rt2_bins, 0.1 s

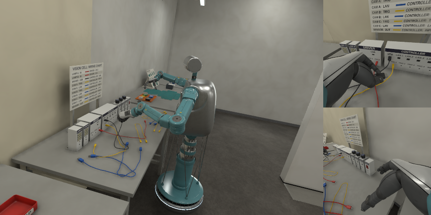R 517 -401 233, -23 63 -74, 94 35 0, 96, tips 15 -12 123, 21 106 124, 4 106 125. L 507 348 132, 34 -51 -79, -82 -58 1, 2, tips 13 -35 124, 16 -60 125, 7 -45 62. Base. Camera 22 1563 694, 16 -94 -31, -97 -22 14

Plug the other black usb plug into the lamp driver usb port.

0 128 128 128 128 128 128 0 128 128 128 128 128 128 128 128 128 133 132 129 128 128 142 255 127 131 130 127 125 130 128 128 128 128 128 128
